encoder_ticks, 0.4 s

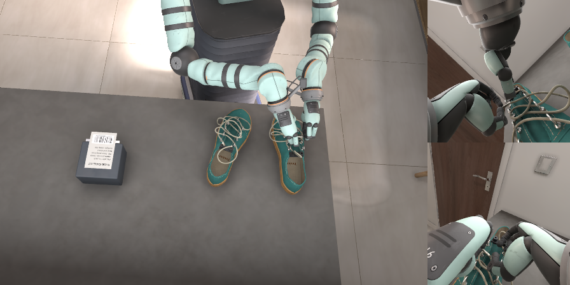R joints 52 13 -34 89 38 -86 98, 593 31 109, 16 46 -87, 98 -21 7, 6, tips 14 26 90, 15 53 92, 5 36 63. L joints 34 12 -25 100 8 -64 50, 601 61 99, 53 -11 -84, -83 15 -54, 0, tips 13 -32 91, 17 -42 92, 6 -37 55. Torso joints 250. Base. Camera 917 -356 1014, -36 14 -92, 23 97 6
2641,2191,1662,3060,2477,1065,3160,6,14,26,90,15,53,92,5,36,63,2430,2180,1769,3189,2140,1315,2617,0,13,-32,91,17,-42,92,6,-37,55,250,0,0,2048

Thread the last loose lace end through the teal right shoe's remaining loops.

2662,2177,1627,3025,2476,1029,3287,6,14,26,90,14,53,92,5,36,62,2431,2180,1769,3190,2140,1314,2617,1,15,-39,88,18,-35,87,6,-38,53,250,0,0,2048
